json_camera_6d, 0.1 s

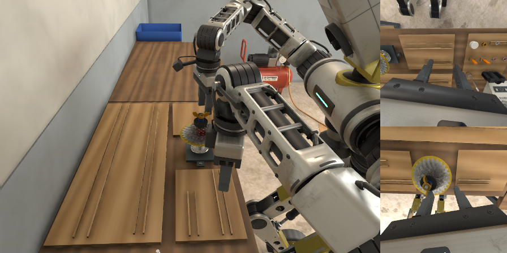R 45 -62 793, -3 82 57, -30 -55 78, 49. L 72 101 531, -2 83 56, -19 55 -81, 50. Base. Camera 554, 1 -82 -57
{"right": {"position": [0.045, -0.062, 0.793], "rotation": [-0.954, 0.145, -0.262, -0.298, -0.547, 0.782], "gripper": 0.049}, "left": {"position": [0.072, 0.101, 0.531], "rotation": [0.981, 0.127, -0.146, -0.192, 0.550, -0.812], "gripper": 0.050}, "base": [0.000, 0.000, 0.000]}

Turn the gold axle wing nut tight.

{"right": {"position": [0.040, -0.050, 0.776], "rotation": [-0.923, 0.198, -0.330, -0.384, -0.533, 0.754], "gripper": 0.050}, "left": {"position": [0.072, 0.101, 0.531], "rotation": [0.981, 0.127, -0.146, -0.192, 0.551, -0.812], "gripper": 0.050}, "base": [0.000, 0.000, 0.000]}
